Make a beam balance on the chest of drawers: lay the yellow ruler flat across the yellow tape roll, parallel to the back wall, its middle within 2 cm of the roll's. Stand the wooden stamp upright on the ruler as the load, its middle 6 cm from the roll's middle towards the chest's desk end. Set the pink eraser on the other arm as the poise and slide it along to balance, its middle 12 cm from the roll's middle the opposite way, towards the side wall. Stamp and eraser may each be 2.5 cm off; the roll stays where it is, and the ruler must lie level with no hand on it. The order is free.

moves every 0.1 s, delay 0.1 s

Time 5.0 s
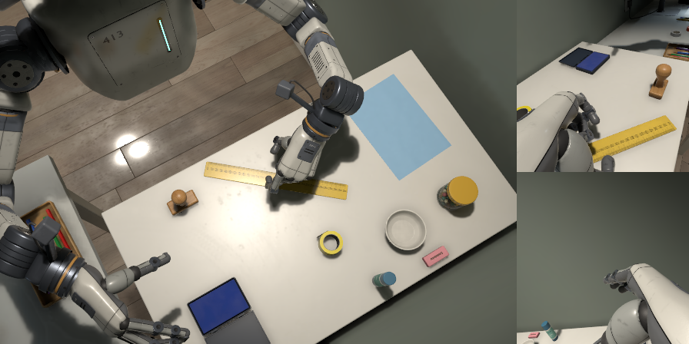C574 R469687253586547519531480407096t515488623i521606624m504606625r487607622l472604602e377715296 L506739319451587507515500599029t516484607i516423607m506456575r490460566l479461559e522726399

L501501499
L503509496
L506518493500499500500e494505496
L508524492
L508525492500499500500
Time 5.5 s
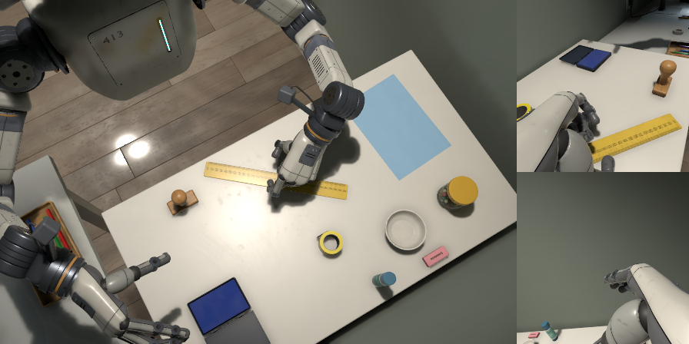C574 R469687253586547519531480407096t515488623i521606624m504606625r487607622l472604602e377715296 L507743318451587507514500599029t516484607i516423607m506456575r490460566l479461559e521727398

L506522494500499500500
L503518497
L500515500
L500511500
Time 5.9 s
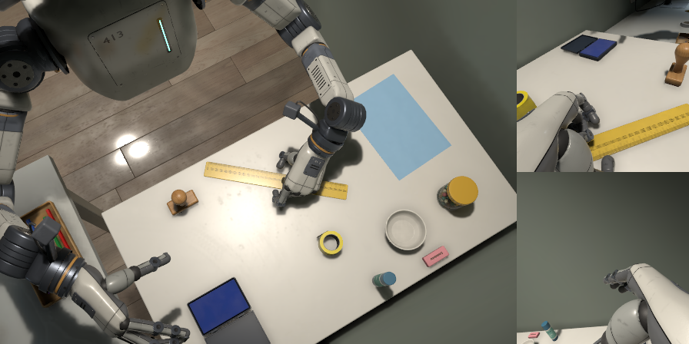C574 R469687253586547519531480407096t515488623i521606624m504606625r487607622l472604602e377715296 L510752315450587507513500599029t516484607i516423607m506456575r490460566l479461559e519728397

L500507500
hold
Lt499500500
hold
Lt498500500
L499502500i499499501
L499501500t499494500i500504501
Lt499495500
